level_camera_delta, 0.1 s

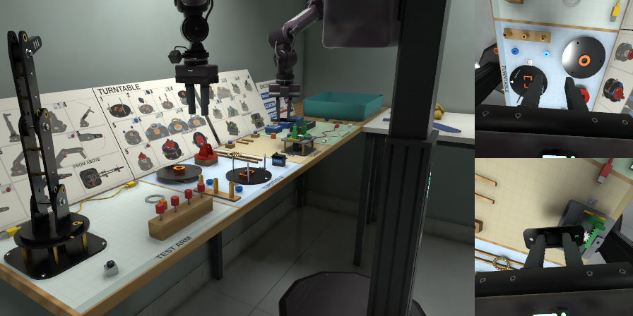R 168 262 1337, -1 100 0, 99 0 -11, 26. L -108 173 981, 1 100 0, -83 1 55, 34. Base. Camera 387, 0 30 95, 100 1 0

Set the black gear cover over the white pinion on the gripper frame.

R519496488500518500475 L500500500500500500500 B500500500
